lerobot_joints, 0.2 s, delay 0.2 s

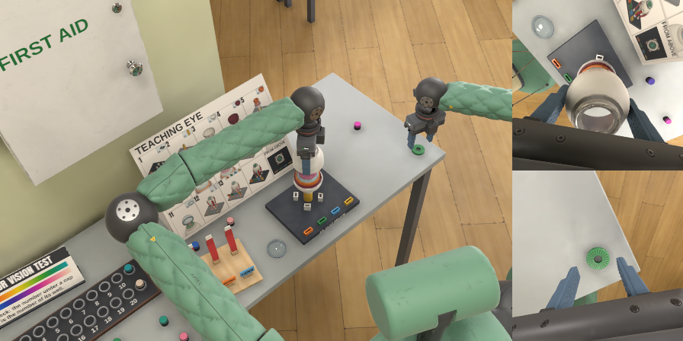R joints 118 67 -122 110 -82 81 -141, 705 -445 47, 1 0 -100, 0 -100 0, 57. L joints 107 26 -90 106 107 -93 -39, 677 -47 207, 0 0 -100, 87 -50 0, 82. Torso joints 486. Base. Camera -232 373 1418, 60 -18 -78, -38 -92 -8
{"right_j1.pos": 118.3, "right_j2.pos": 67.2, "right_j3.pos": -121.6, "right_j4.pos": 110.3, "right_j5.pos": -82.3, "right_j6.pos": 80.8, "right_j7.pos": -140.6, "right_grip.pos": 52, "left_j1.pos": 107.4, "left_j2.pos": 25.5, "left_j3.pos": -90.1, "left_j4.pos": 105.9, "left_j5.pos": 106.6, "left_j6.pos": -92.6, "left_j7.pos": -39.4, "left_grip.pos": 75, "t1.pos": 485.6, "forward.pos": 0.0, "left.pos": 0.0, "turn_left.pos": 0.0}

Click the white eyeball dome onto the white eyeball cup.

{"right_j1.pos": 118.3, "right_j2.pos": 67.3, "right_j3.pos": -121.6, "right_j4.pos": 110.3, "right_j5.pos": -82.3, "right_j6.pos": 80.8, "right_j7.pos": -140.6, "right_grip.pos": 52, "left_j1.pos": 106.9, "left_j2.pos": 25.8, "left_j3.pos": -90.3, "left_j4.pos": 106.5, "left_j5.pos": 106.3, "left_j6.pos": -92.4, "left_j7.pos": -39.1, "left_grip.pos": 66, "t1.pos": 485.6, "forward.pos": 0.0, "left.pos": 0.0, "turn_left.pos": 0.0}
